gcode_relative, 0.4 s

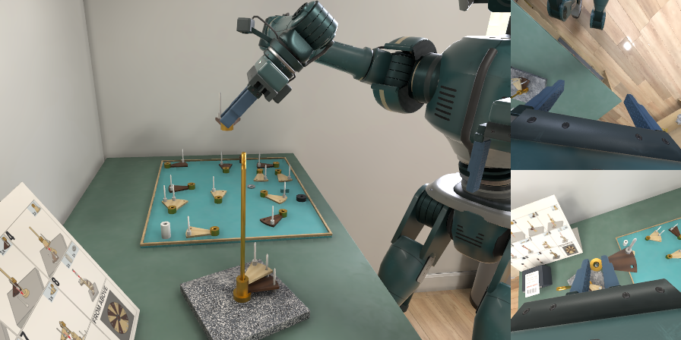R 554 -241 338, 55 -39 -74, -59 -81 0, 21. L 378 173 292, 0 0 -100, 0 100 0, 110. Base. Camera 936 307 504, -59 -72 -37, -78 62 2

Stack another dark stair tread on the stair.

T1 G91 G1 X34.4 Y62.6 Z4.1 A0.1 B0.3 C-9.6 S0.5
